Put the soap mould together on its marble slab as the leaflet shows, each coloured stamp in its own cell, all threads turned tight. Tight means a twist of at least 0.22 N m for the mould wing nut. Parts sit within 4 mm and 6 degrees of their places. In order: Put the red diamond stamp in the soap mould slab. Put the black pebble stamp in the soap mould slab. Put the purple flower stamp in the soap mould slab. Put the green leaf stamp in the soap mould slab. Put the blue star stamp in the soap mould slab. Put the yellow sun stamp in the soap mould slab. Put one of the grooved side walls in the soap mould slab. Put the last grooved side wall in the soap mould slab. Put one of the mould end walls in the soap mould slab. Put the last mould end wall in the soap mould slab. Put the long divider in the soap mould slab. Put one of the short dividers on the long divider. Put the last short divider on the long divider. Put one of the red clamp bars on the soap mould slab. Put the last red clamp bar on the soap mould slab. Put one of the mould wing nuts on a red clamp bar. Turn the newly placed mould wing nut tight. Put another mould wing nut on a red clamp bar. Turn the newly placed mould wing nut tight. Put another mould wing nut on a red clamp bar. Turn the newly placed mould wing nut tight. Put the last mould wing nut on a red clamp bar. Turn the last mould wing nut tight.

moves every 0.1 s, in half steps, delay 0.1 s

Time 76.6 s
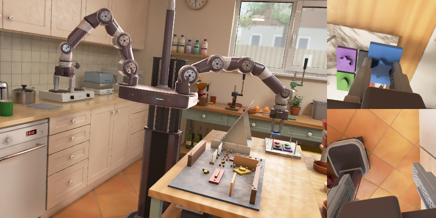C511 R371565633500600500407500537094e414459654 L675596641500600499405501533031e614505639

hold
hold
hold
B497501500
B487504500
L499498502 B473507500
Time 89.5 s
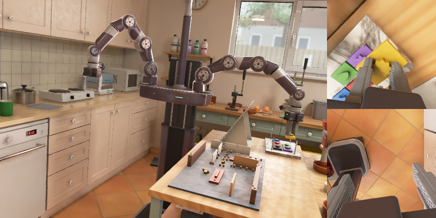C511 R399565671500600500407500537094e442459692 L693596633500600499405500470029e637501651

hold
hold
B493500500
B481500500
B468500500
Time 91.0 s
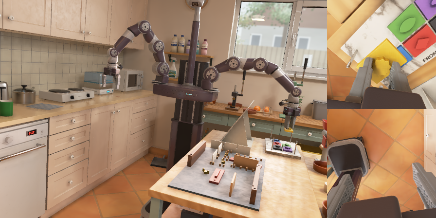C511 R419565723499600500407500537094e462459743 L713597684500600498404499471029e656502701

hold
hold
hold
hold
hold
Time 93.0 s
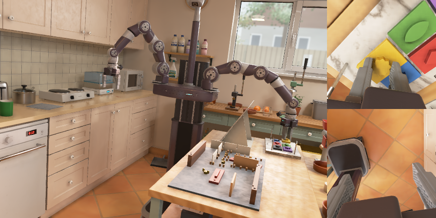C511 R419565722500600501407500537094e462459743 L711615683500600499404500471029e659514700

L497496501
L497498501
L500504504
L503510506503500499500
L503512504
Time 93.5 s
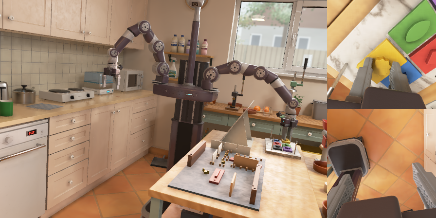C511 R419565722500600501407500537094e462459743 L711616683500600499404500471029e659515700

L502510501
L497508501
L497506501
L497502501
L497500501
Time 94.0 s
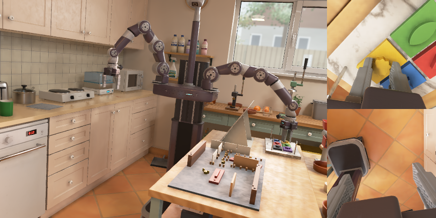C511 R419565722500600501407500537094e462459743 L712619683500600500404500471029e659518700

L497500501
hold
hold
L497500501500500500510
hold
hold
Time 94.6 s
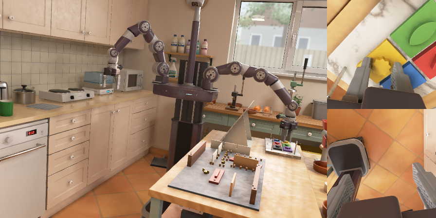C511 R419565722500600501407500537094e462459743 L711619683500600500404500471039e659518700

hold
L497488501
L497474501
L497452501499500502500
L496428498
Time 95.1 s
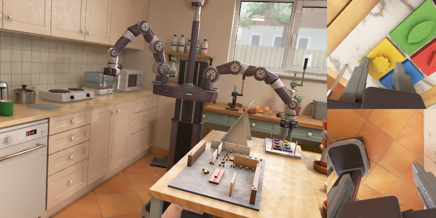C511 R419565722500600501407499537094e462459743 L711614683500600500404500471039e659513700

L486422488499504502500
L465432468499512502500
L444454440499518502493
L423478415500524500500
L408492400500530500500
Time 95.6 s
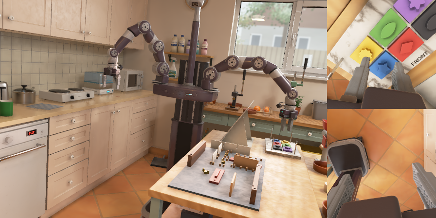C511 R419565722500600501407499537094e462459743 L700599671500600499401500483032e651498694

L404496396499532502500
L404498396499530502500
L406500397499530502500
L406498397499532502500
L404498396499532502500
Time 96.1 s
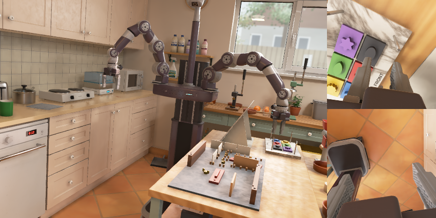C511 R418565722500600501407499537094e462459743 L675599642500600500401500513032e637494677

L407498398499530502500
L410498401497530501500
L424498418497524501500
L449498443497516501500
L471498469499510502500
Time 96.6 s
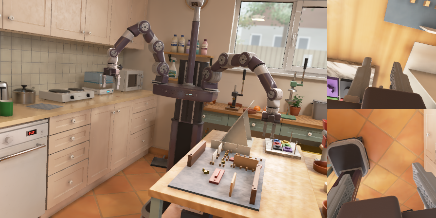C511 R418565722500600501407500537094e462459743 L654599618500600500406500535032e625498664

L488498489
hold
hold
hold
hold
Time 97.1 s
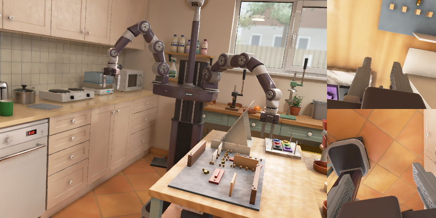C511 R418565722500600501407500537094e462459743 L652599616499600500407499537032e624498664

hold
L500496504
hold
hold
hold
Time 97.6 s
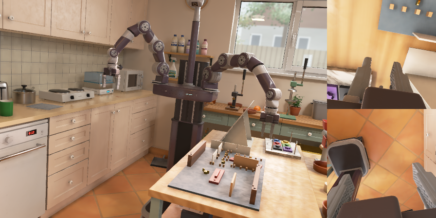C511 R418565722500600501407500537094e462459743 L652599617499600499407499537032e624498664

hold
B502500500
L501498503 B507500500
B515499500
B523499500
B531499501
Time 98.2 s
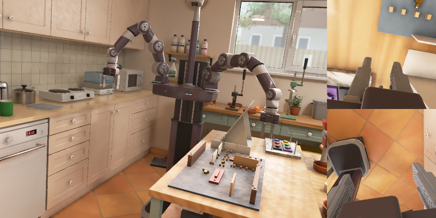C511 R417565719500600500407499537094e459459737 L651598613499600499407499537032e621498658

B539499501
B545499500
B550498500
B555498501
B559498501
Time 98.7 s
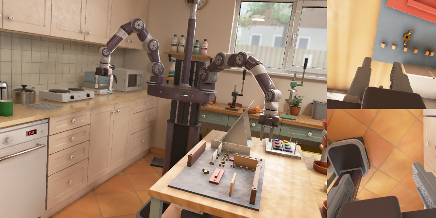C511 R407565696500600500407499537094e449459714 L641599591499600499407499537032e611498635

B562498501
B565498501
B566498500
B566498500
B565498501
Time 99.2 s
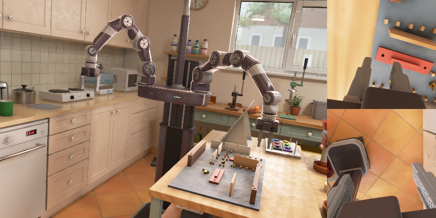C511 R394565667500600501407500537094e438459688 L629599562499600499407499537032e600498609

B563498501
B560498501
B556498501
B551499500
B545499500
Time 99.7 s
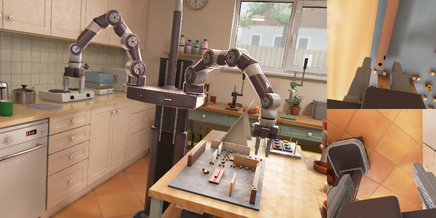C511 R381565635500600501407500537094e425459656 L616599531499600500407499536032e587498579

B539499501
B533499501
B525499500
B517499500
B509500500
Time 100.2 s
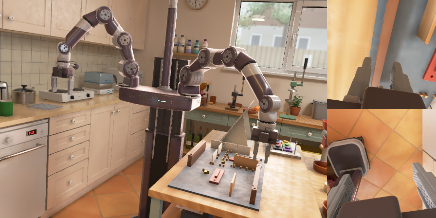C511 R373565615500600501407500536094e416459636 L608599512499600500407499536032e579498559

hold
hold
hold
hold
hold
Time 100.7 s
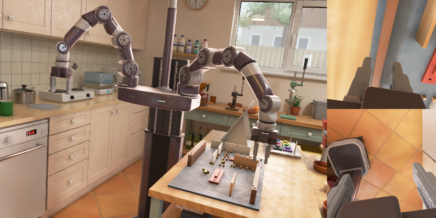C511 R373565615500600500407500536094e416459636 L608598511499600499407499536032e578498558

hold
hold
hold
L501506503
L499518502
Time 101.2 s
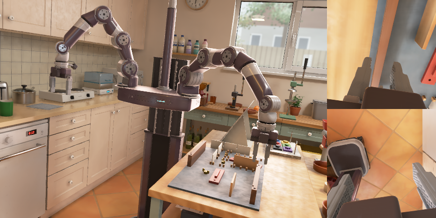C511 R372565614500600501407500536094e416459635 L607599511499600499407499536032e578499558

L498532499
L498540499500502500500
L497534501
L499522502
hold
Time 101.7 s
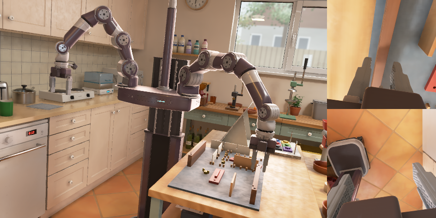C511 R372565614500600501407500536094e416459635 L607608510499600500407499537032e579505556

L498500504
hold
hold
L499506502
L499516502
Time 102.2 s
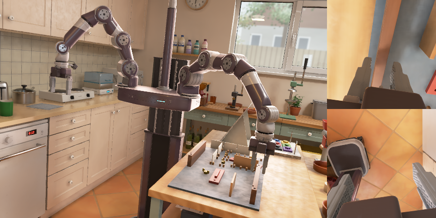C511 R372565614500600501407500536094e416459635 L607609510499600500407499537032e579506555

L500524500
L500530500
L499530502
L499524502
L501516503
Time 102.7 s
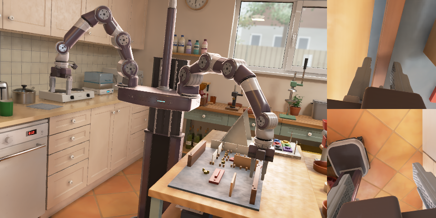C511 R372565614500600501407500536094e416459635 L607616510499600500407499537032e580511554

L501510503
L499504502
hold
hold
hold
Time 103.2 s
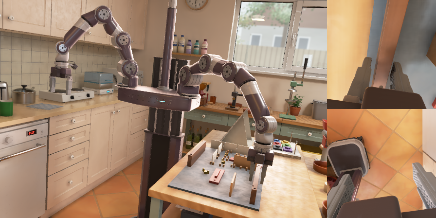C511 R372565614500600501407500536094e416459635 L607619510499600500407499537032e580514554

L501498503500500500468
hold
hold
hold
L499490502
L499476502
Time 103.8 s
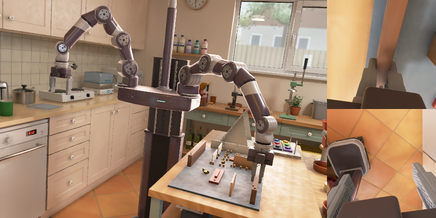C511 R372565614500600501407500536094e416459635 L607619510499600500407499537018e580513554

L499450502
L498426504
L500408504500498500500
L501404507500496500500
L506418519500482500500
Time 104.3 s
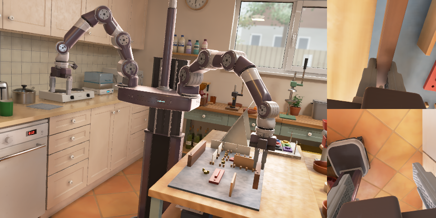C511 R372565614500600501407499536094e416459635 L607599511500600499407500536018e578498558

L516442534500462500500
L525466550501444503500
L532484563501430503500
L535494569502420501500
L534496571502418501500
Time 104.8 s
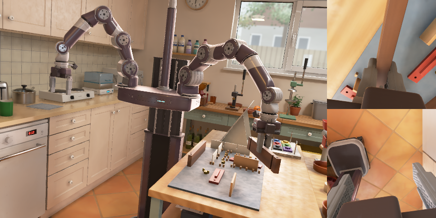C511 R372565614500600501407500536094e416459635 L613591522499600499401499488018e580489565

L534496571502418501500
L536498572503418499500
L536498572503418499500
L534496571500418500500
L534496571500418500500
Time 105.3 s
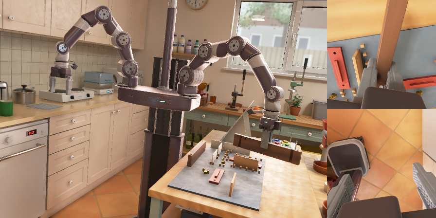C511 R372565614500600501407500536094e416459635 L624591543499600499446498416018e587484577

L534496571502418501500
L534498571502418501500
L535498569501418498500
L534498571503418499500
L534498571502418501500
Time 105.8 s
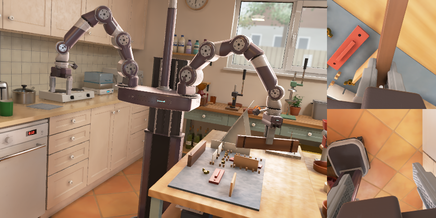C511 R372565614500600501407500536094e416459635 L634591563499600499524499403018e593483587

L535498569500418500500
L535498569501418498500
L534496568503420499500
L531496565502424501500
L527498555500436500500
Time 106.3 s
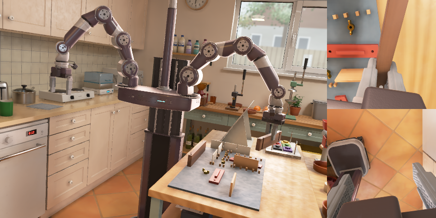C511 R372565614500600501407500536094e416459635 L644591581499600499585500448018e598483598

L518498539501456498500
L509496521501476498500
L502496508500490500500
hold
hold
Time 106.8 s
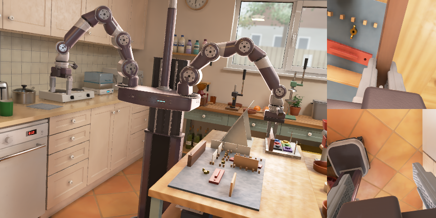C511 R372565614500600501407500536094e416459635 L646591587499600498595500468018e600483601

L500498500
B497500500
B488501500
B475501499
B462502499
B451502499
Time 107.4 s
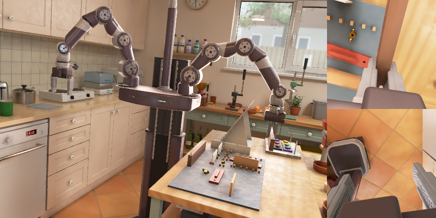C511 R374566618500600501407500536094e418459641 L648591590499600499595500468018e602484606

B444503499
B440503499
B439503499
B441503499
B446503499
